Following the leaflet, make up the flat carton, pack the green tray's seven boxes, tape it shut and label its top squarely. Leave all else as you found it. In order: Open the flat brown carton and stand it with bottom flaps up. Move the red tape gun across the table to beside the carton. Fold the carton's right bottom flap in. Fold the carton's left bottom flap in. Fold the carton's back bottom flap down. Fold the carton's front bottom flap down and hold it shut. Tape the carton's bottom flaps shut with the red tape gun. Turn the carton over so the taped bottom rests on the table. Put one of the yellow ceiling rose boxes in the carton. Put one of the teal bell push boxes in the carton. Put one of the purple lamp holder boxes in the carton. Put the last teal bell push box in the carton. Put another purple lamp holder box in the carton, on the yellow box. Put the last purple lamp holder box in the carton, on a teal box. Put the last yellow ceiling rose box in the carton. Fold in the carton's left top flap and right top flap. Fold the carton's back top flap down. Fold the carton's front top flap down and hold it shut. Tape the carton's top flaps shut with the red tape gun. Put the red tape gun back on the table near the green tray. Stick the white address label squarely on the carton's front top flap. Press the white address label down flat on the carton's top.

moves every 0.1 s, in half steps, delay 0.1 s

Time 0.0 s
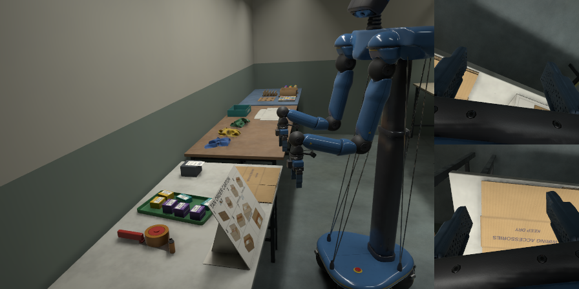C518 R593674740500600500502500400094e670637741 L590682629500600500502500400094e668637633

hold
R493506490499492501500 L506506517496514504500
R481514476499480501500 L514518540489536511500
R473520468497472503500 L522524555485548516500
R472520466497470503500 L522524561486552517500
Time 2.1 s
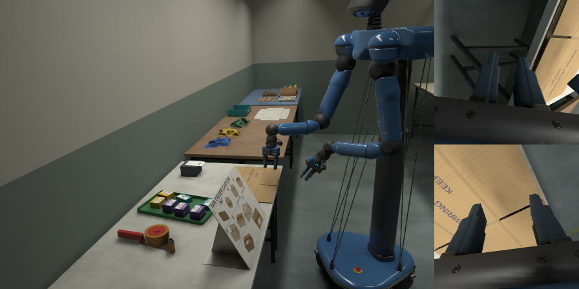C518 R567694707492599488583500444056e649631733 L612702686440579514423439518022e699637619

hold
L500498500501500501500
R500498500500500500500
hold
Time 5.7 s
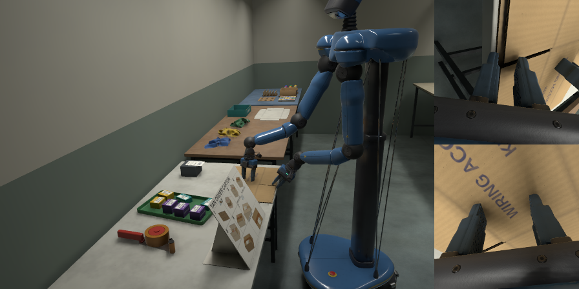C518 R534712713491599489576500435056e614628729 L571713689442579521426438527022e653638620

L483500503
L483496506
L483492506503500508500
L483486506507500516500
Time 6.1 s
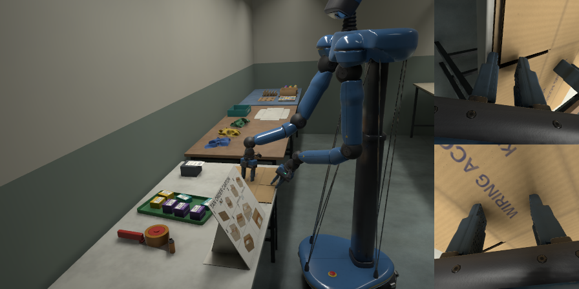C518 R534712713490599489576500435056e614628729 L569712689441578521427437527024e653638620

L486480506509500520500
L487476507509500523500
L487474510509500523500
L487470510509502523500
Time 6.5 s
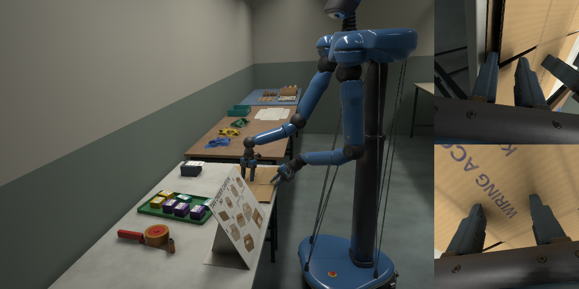C518 R533712713490599489576500435056e613628729 L569709689431568525436427523024e655638617

L483466511510502521500
L480462511509500520500
L475456514
L469454517
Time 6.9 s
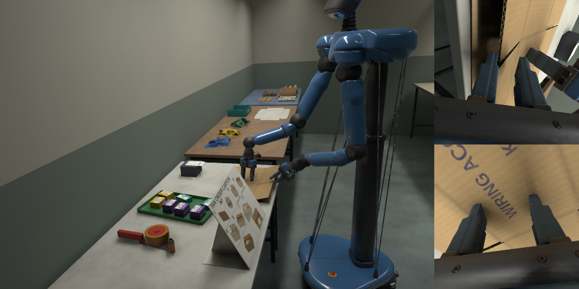C518 R533712713490599489576500435055e613628729 L567702689424559527444419521024e656637615

L460454517
L456458519
L455464517
L452468517
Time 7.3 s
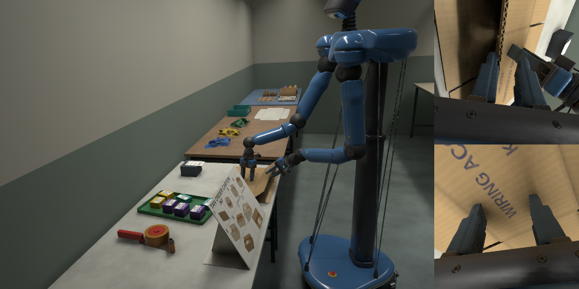C518 R533712713490599489576500435055e613628729 L560695691424559527445419520024e655638618

L456474516
L460478514
L466484511
L470488510
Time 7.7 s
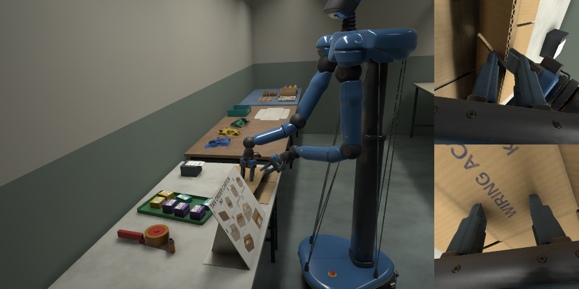C518 R533712712490599489576500435055e613628729 L553692693424559528445419520023e652638622

L479492507
hold
hold
L511504491500508503500
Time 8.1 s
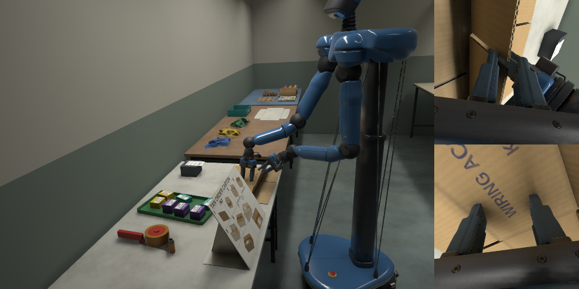C518 R533712712490599489576500435055e613628729 L552691694424559528445419520023e651638623

L530512479500514503500
L544516476501510501500
L549516479
L554512483
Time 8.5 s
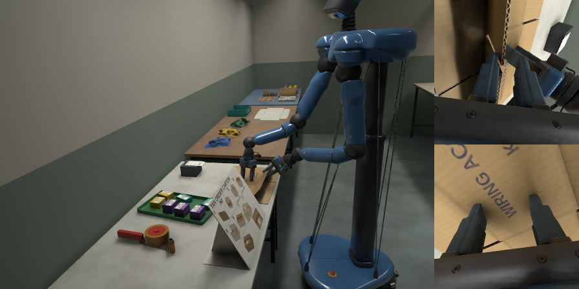C518 R533712712490599489576500435055e614628729 L561695689426558533447419523022e658637616

R514512503503498497515 L554508483500500503540
R520474503501496499500 L545496483500500500540
R523430500501494501500 L532484481500500497540
R541416498503492508500 L513486476501502493540
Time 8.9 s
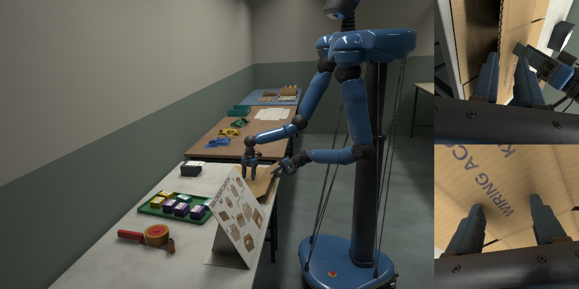C518 R536705713490599489577501436070e619631730 L570694685426558533446419523029e663635608

R575434495501488516500 L491496469500502489540
R598448490502484521500 L477502463500502486527
R606450484506482525500 L473502462503502486500
R603462484513480532500 L472502461504502487500
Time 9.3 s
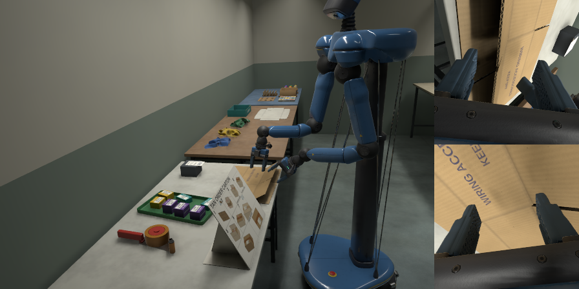C518 R555692710476597490583515445070e647638733 L567694677432565535439424523070e668634611

R590482485521482541500 L471504458506504489500
R571502494526482548500 L473504459507506490500
R552514507523482554500 L476504462508506491500
R535516515520480551500 L476502465510506496500
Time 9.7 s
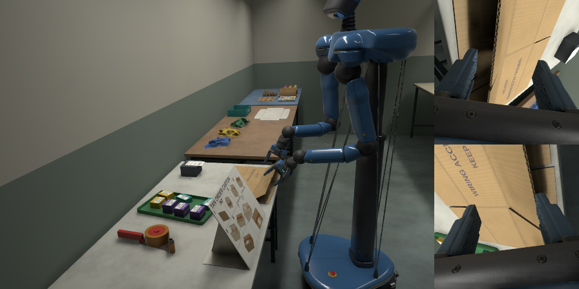C518 R571692709445584501577551462070e674636744 L561694668439568541434428521070e670635620

R523514520520478548500 L474502466511508497500
R513508515516482535500 L479502473510508499500
R506504506507492516500
R500500500501498504500
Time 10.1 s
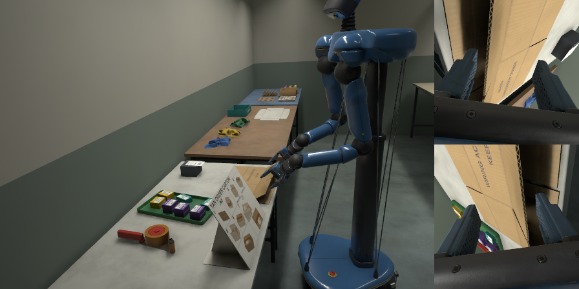C518 R574694712426567502565572478070e683633752 L556694663442565548434427520070e667636625

hold
hold
hold
hold
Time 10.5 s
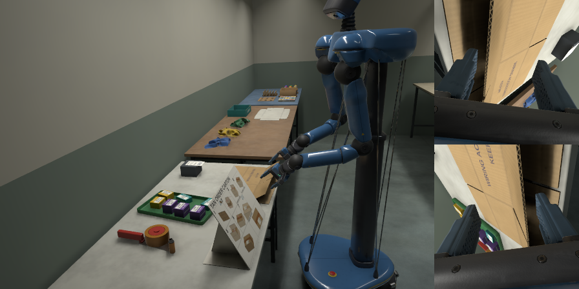C518 R574693712426567501565573478070e683633752 L556694663442566548434427520070e667636625

R501500501 L501500501
hold
hold
hold
R486514500499500499500 L490514510
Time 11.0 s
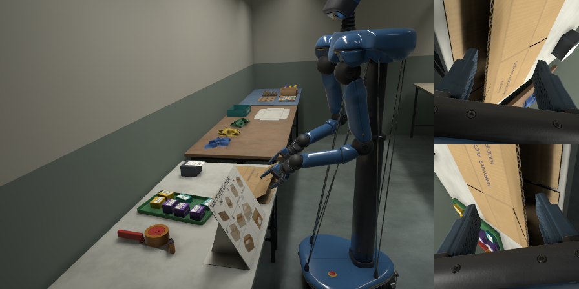C518 R574693712426567501565573478070e683633752 L557695663442566548434427520070e668636625

R470528502499500496500 L480528520
R465532502 L473532524
R467530502499500496500 L476530521
R480518500 L486518514
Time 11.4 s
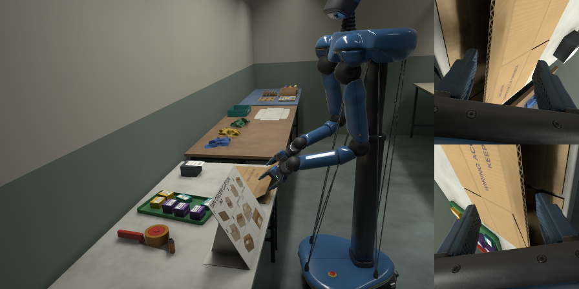C518 R568699712427568501567571477070e678635746 L552700667442566548434427520070e661637625

L497506506
hold
R503498500500500500460 L503498500500500500460
R500500500500500500460 L501500499500500500460
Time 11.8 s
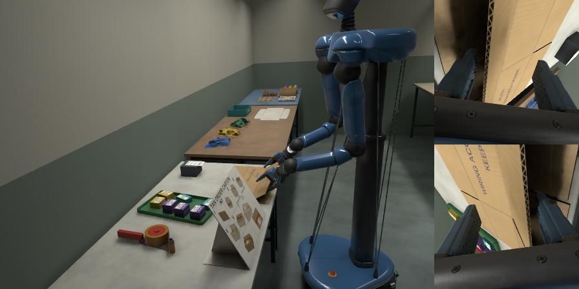C518 R567701712428569500567570477070e677635746 L551702669442566548434427520070e660638625

R500500500500500500460 L499500499500500500460
L499500499500500500460
R500500500500500500460 L500500500500500500460
R500500500500500500460 L501500501500500500461
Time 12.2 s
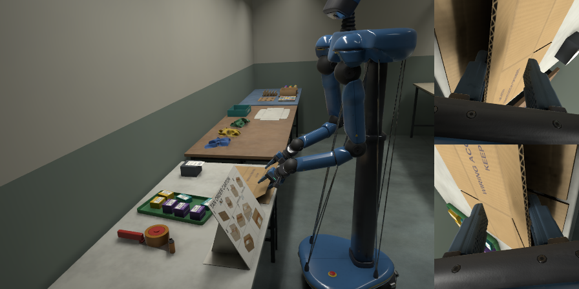C518 R567701712428569500567570477038e678635746 L551702669442566548434427520032e660638625

R500500500500500500469
L500498500
hold
hold
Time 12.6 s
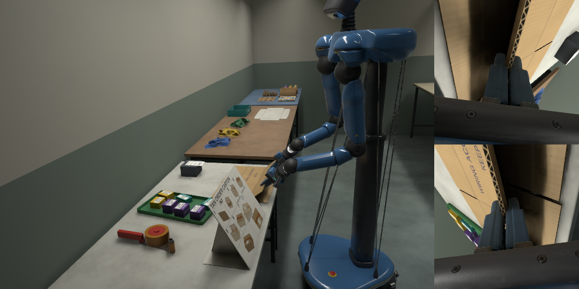C518 R567701713428569500567570477007e677635746 L551702669442565548434427520007e660638625

hold
hold
R492474503500500494500 L492474503497500494500
R482446507497500489500 L482446507496500487500
R475430509494500486500 L475430509494500483500
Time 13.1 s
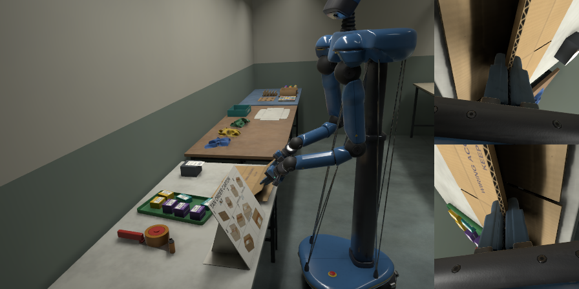C518 R565695713431572500570567476007e677636744 L550696669445569547431431521006e658638625

R470422507496500484500 L472424509493500482500
R465410510494500483500 L465412510494498480500
R460400512493500482500 L460402512496498476500
R456390507493502482500 L458394506498496476500
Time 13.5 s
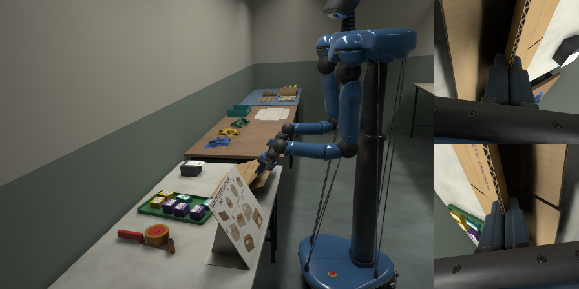C518 R558676715441580496578556473007e669638739 L543677671456579543421443523006e646639628

R452382503493502484500 L455386500503492477500
R450378496491504492500 L458386492511486480500
R450378490493506496500 L460388486517480483500
R450382485494508500500 L466394483518474487500
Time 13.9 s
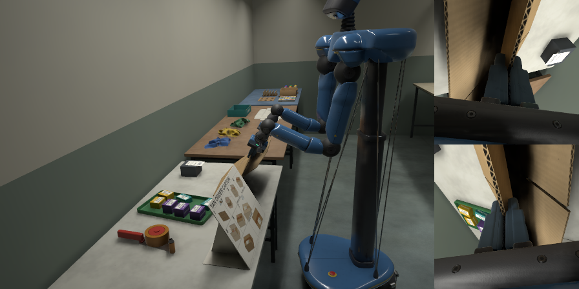C518 R547650715447585493582548468007e647638733 L533653670464582544411455511007e627637631

R452394480494510503500 L467404485518470490500
R450410479493512504500 L469418486518466490500
R452424478493512504500 L472430492516464490500
R455442478494512503500 L473446496513464490500
